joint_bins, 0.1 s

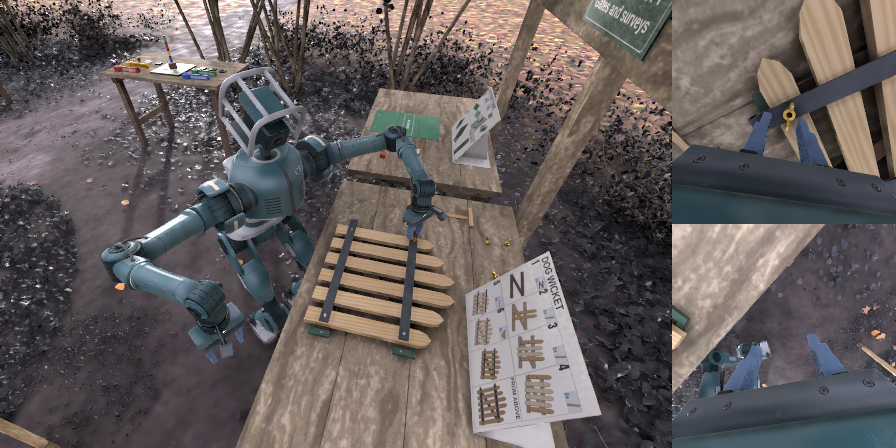R joints 127 73 -114 92 -79 101 19, 426 -448 141, 0 0 -100, -1 -100 0, 64. L joints 112 52 -112 93 -78 84 29, 494 295 70, 2 0 -100, -16 -99 -1, 36. Torso joints 256. Base. Camera 876 -546 922, -50 54 -68, 72 70 2

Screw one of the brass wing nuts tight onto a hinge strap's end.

128 128 128 128 128 128 128 149 129 134 128 131 127 129 126 83 128 128 128 128
